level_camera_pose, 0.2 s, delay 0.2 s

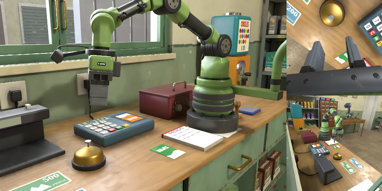R -110 145 609, -9 99 -7, -22 5 97, 44. Camera 1107, 0 22 98, 100 0 0
R472536402491599493478505597044

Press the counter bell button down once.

R479531407491599494478504597094
